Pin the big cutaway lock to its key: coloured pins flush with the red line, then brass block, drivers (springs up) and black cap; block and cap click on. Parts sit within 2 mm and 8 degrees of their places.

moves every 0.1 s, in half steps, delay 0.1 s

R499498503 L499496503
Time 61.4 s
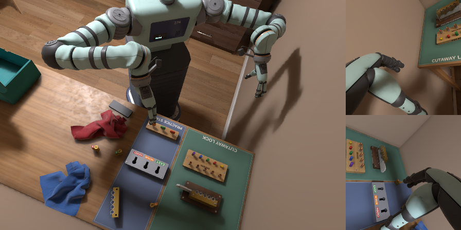C562 R499672341500600500536500407081t513490603i518589604m503590605e420649377 L608679381500600500464500593081t513510603i520411604m505410605e642660460

hold
L499498503i501500500
Lm501500500
Li502500500m502500500
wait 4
L501498502i500501500
L509508505500502500500t500494501i500509501m500506500
L520520511500506500500t500489501i500514501m500512500
L536538517500510500500t500488501i500514501m500512500
L551556524500512500500t500488500i500512500m500512500
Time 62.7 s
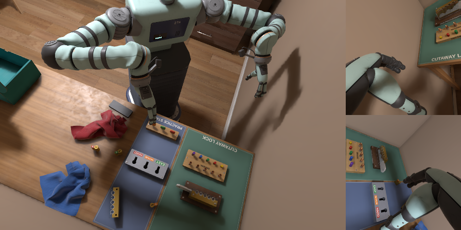C562 R499672341500600500536500407081t513490603i518589604m503590605e420649377 L610682382500600500466500594075t513505604i520420605m505416605e643662463

L561566526500514500500t500489500i500511500m500512500
L564568527500516500500t500488500i500510500m500512500
L564568527499516498500t500488500i500512500m500512500
L561568526499516498500t500489500i500506500m500512500
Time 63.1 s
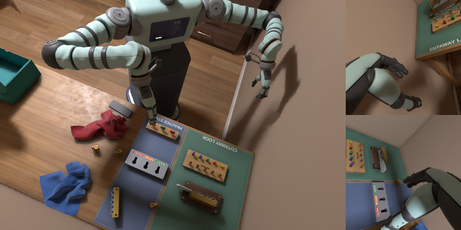C562 R499672341500600500536500407081t513490603i518589604m503590605e420649377 L623696387500600500477500597046t513491605i520434606m505431605e645669477

L558568525500514500500t500490500i500506500m500505500e497534545
L556562524500514500500t500497500m500505500
L543546519500510500500t500496500i500503500m500503500
L525528513499506498500t501489497i499507498m500507498
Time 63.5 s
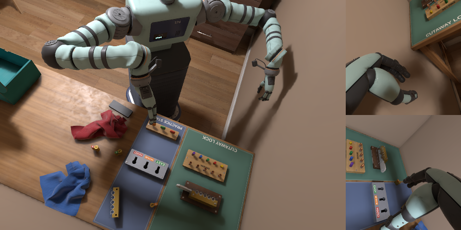C562 R499672341500600500536500407081t513490603i518589604m503590605e420649377 L638713393499600500489500599025t513480605i520443606m505442605e644676489

L509510507t500498500i500501500m500501500
hold
L498496501
hold
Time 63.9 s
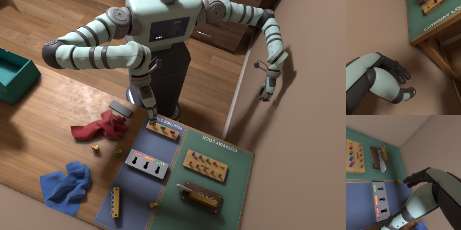C562 R500672341500600500536500407081t513490603i518589604m503590605e420649377 L641716394500600500491500600018t513476604i520445605m505445605e644677490

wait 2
L497494503
hold
L496494502
hold
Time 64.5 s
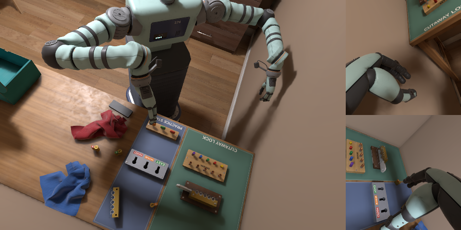C562 R499672341500600500536500407081t513490603i518589604m503590605e420649377 L640715394500600500491500600021t513477605i520444606m505444605e644676490

hold
hold
B504499493
B511498479
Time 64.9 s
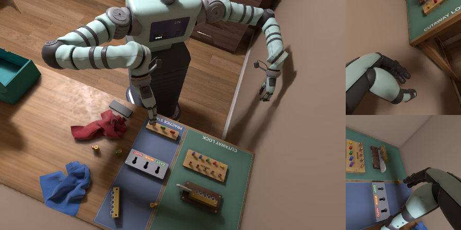C562 R499672341500600500536500407081t513490603i518589604m503590605e420649377 L640715393500600500491500600021t513477605i520444606m505444605e644676490

B518497465
B525495452
B531493441
B535493434
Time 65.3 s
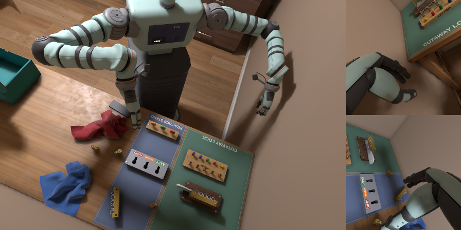C562 R481672333500600500522500402081t513490603i518589604m503590605e407649380 L628715363500600500506500600021t513477605i520444606m505444605e646677458

B536492431
B535492432
B533493436
L499494507 B529494444
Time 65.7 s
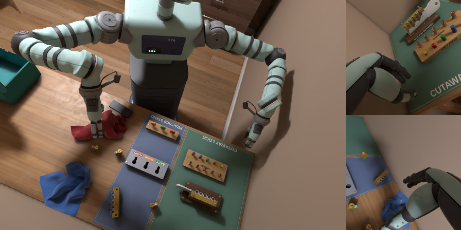C562 R453672325500600500501500400081t513490603i518589604m503590605e391649387 L603715325500600500526500596021t513477605i520444606m505444605e641676414

B524495454
B517496467
B509498483
hold
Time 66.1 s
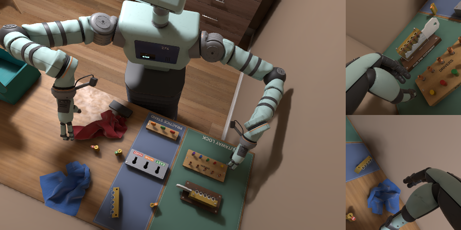C562 R438672324500600500491500400081t513490603i518589604m503590605e384649392 L587716308500600500536500593021t513477605i520444606m505444605e635676395

hold
hold
hold
hold
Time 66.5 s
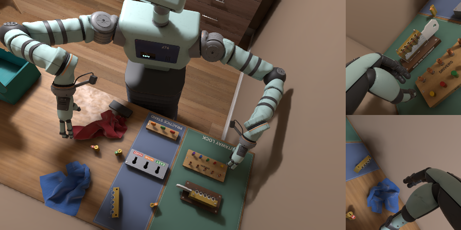C562 R438671325500600500491500400081t513490603i518589604m503590605e383649392 L588715309500600499536501593021t513477605i520444606m505444605e634676393

hold
hold
hold
hold
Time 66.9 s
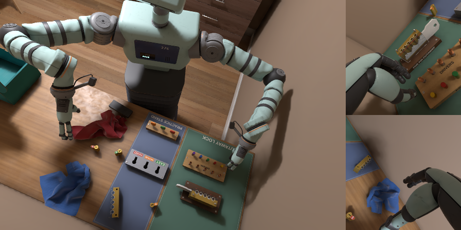C562 R438672324500600500491500400081t513490603i518589604m503590605e383649392 L587715308500600500536500593021t513477605i520444606m505444605e634676393

hold
L499512503
L499530503
L500556504
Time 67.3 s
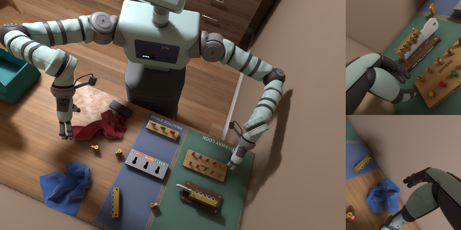C562 R438672324500600500491500400081t513490603i518589604m503590605e383649392 L587718308500600500536500593021t513477605i520444606m505444605e634677393

L499576507500498500500
L499574507
L500560506
L500542504
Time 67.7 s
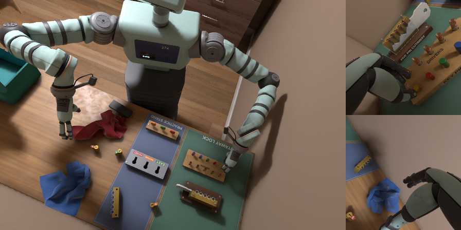C562 R438672324500600500491500400081t513490603i518589604m503590605e383649392 L587733309500600500535500593021t513477605i520444606m505444605e633685394

L499526503
L499510503
hold
hold
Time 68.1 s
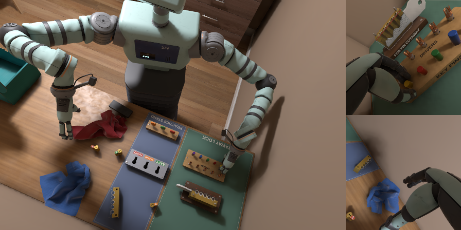C562 R438672324500600500491500400081t513490603i518589604m503590605e383649392 L587739309500600500535500593021t513477605i520444606m505444605e632690395

Lt500497500i500504500m500503500
Lt500495500i500506500m500505500
Lt500495500i500506500m500505500
Lt500495500i500507500m500505500
Lt500495500i500507500m500505500
